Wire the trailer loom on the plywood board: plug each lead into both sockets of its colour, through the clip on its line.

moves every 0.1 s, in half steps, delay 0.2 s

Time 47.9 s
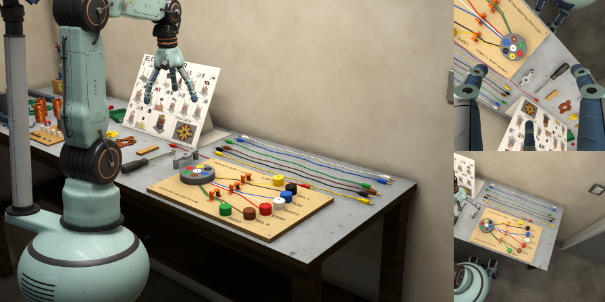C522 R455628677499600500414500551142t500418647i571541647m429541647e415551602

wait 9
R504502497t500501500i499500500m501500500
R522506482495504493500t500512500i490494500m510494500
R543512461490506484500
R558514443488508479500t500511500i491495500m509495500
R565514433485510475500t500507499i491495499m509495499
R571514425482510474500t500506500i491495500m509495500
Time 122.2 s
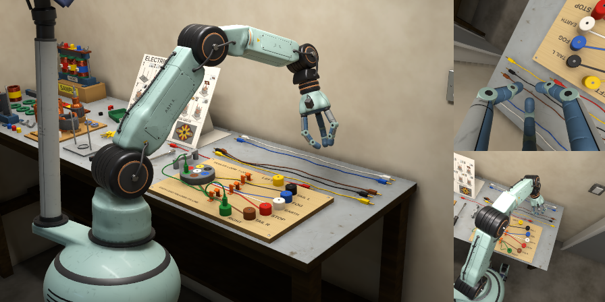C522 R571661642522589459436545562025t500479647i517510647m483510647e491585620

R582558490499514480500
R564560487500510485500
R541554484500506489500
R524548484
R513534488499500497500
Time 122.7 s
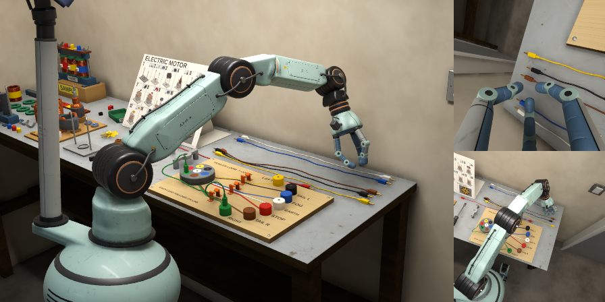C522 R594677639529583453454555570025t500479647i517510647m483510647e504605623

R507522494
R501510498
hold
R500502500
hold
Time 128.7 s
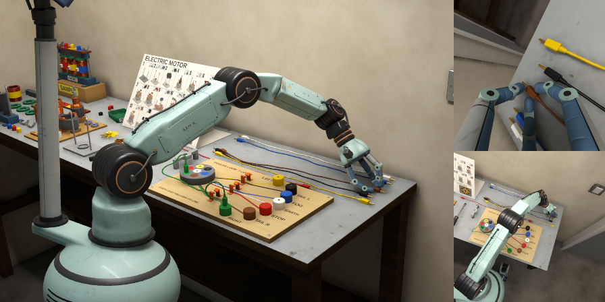C522 R603691635548573452448568552018t500484646i515508646m485508646e505609624

R500506500t500504501i496499501m504499501
Rt500504500i501502500m499502500
Rt500505500i501503500m499503500
Rt500501499i498501499m502501499
Rt500504498i492498498m508498498
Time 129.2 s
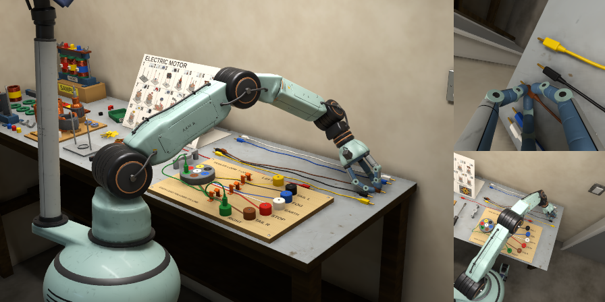C522 R603692635548573452448568552009t500490647i513505646m487505646e505609624

Rt500504497i491496497m509496497
Rt500505497i491497496m510497496
Rt500506497i490497496m510497496
Rt500507497i489497495m511497495
Rt500507497i488496494m512496494
Rt500508496i487495493m513495493
R502500501i486495492m515495492
R499486502
R493466506t500508496i485495492
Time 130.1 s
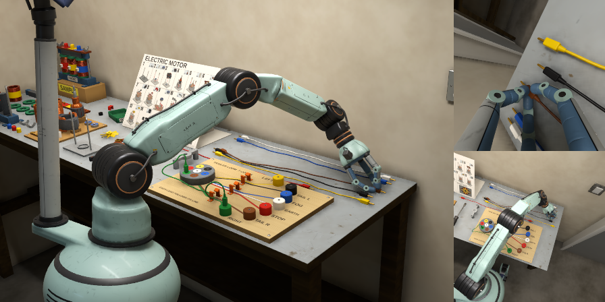C522 R603692635548573452448568552006t500492646i511504646m488504646e505609624

R481436514499498502500t500506497m516495492
R469412522500498504500i484495492
R458390530504498506500
R449378535504496506500t500505497
R434374536506496507500m516495491
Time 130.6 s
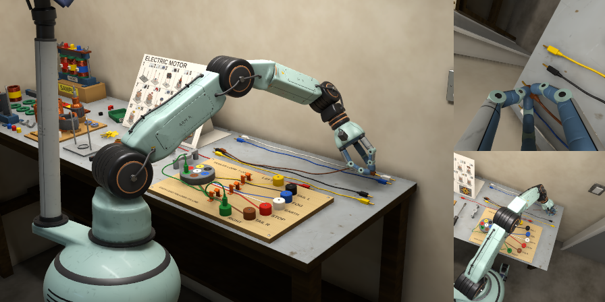C522 R598676639547574453446567552004t500494645i511504646m489504646e501601623

R417384533505498509500
R401394527503502508500
R387406523503504508500t500504498
R380416520503504508500i484496491m516496491
R374420518503502508500
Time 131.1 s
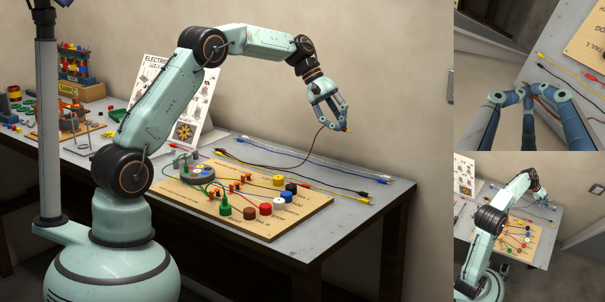C522 R576645648544579458442561554004t500494644i511504646m489504646e485580620

R370418516505502509500
R370422516506502507500
R374434518506500507500
R380454518508502507500
R390498520507508505500i483497491
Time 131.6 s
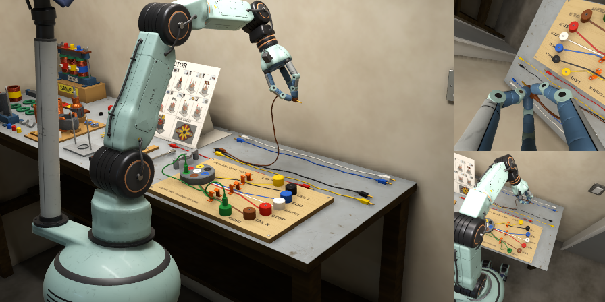C522 R541623653539583461439555557004t500494645i511504646m489505646e463563611

R400544522503516503500t500503498m517497491
R410586526499522502500
R419614525497526501500t500503499
R429624515496526498500
R439624497493524495500
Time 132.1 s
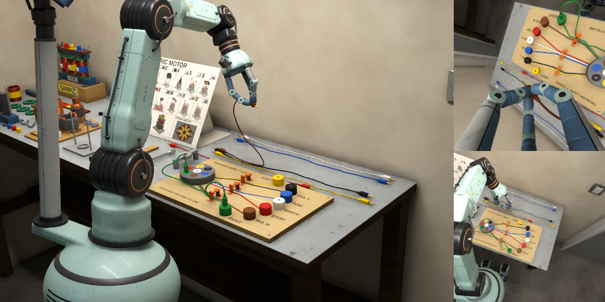C522 R510635659532585458447553567004t500494644i511505646m489505646e453559609

R452610474491518494500
R461600452490512494500t500502499
R468578431490502492500
R467560417489490491500
R468544409488480493500m518496491
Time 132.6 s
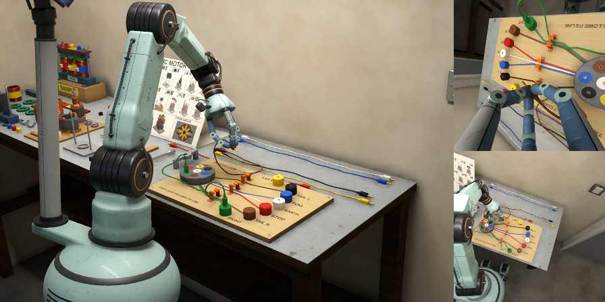C522 R498662651531579447461561569004t500494645i511505646m489505646e454563617

R471538406490474494500i482497491
R476536415491472494500
R484538427491472494500t500501499
R494538446493474497500
R501536461494478498500
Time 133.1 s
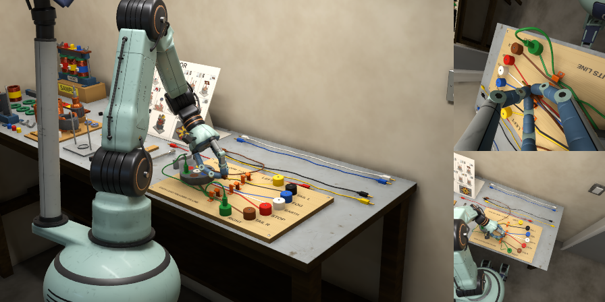C522 R492674627548571449453570553004t500494645i511505646m489505646e450559610

R503528477498484499500t500501500m518497490
R503516488499490502500
R500508494i482496490
R501502498500498500500
hold
